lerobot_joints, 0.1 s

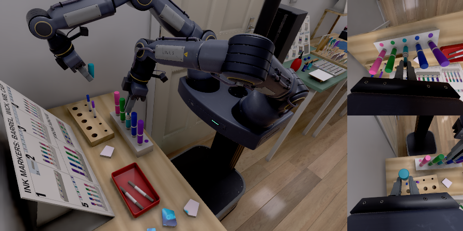R joints 1 54 -15 48 -10 103 -4, 531 -307 191, -47 3 -88, 6 100 0, 19. L joints -13 63 47 90 -77 65 68, 467 -128 138, 29 -10 -95, 34 94 1, 8. Torso joints 531. Base. Camera 760 401 631, -54 -54 -65, -77 62 12
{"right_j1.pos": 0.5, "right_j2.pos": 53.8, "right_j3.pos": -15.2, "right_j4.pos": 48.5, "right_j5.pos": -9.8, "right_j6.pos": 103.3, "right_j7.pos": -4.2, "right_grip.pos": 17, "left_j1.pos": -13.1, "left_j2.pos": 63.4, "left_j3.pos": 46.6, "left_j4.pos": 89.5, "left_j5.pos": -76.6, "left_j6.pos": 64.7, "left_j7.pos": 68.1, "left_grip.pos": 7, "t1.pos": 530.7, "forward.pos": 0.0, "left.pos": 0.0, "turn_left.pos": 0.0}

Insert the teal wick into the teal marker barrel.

{"right_j1.pos": 0.5, "right_j2.pos": 53.7, "right_j3.pos": -15.2, "right_j4.pos": 48.5, "right_j5.pos": -9.8, "right_j6.pos": 103.3, "right_j7.pos": -4.2, "right_grip.pos": 0, "left_j1.pos": -12.8, "left_j2.pos": 65.0, "left_j3.pos": 45.4, "left_j4.pos": 90.3, "left_j5.pos": -78.5, "left_j6.pos": 63.1, "left_j7.pos": 69.6, "left_grip.pos": 20, "t1.pos": 530.4, "forward.pos": -0.2, "left.pos": 0.1, "turn_left.pos": 0.0}
